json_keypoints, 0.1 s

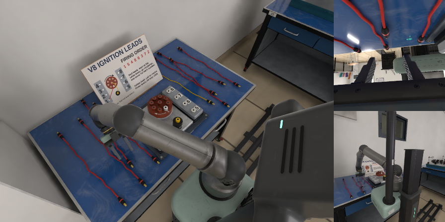R 425 201 886, -80 6 -59, -8 -100 0, 56. Base. Camera 25 321 1768, 40 -40 -82, -70 -71 0
{"arm": {"points": [521.4, 193.8, 956.5, 427.9, 238.8, 885.3, 422.0, 163.1, 885.7]}, "base": [0.0, 0.0, 0.000]}

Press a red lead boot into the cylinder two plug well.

{"arm": {"points": [521.2, 198.6, 937.2, 426.8, 244.5, 867.9, 420.4, 168.8, 868.0]}, "base": [0.1, -0.1, 0.000]}
